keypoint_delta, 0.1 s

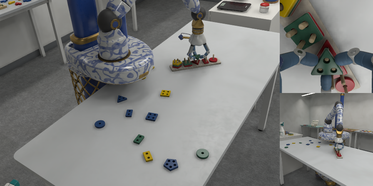R 254 791 1438, 0 100 0, 77 0 64, 30, tips 0 -23 131, 21 11 132, -20 11 131. Base. Camera 833, -4 57 82, 100 7 0

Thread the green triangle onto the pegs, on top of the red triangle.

R500500500497500497503500503t500499500i500500500m500500500 B500500500
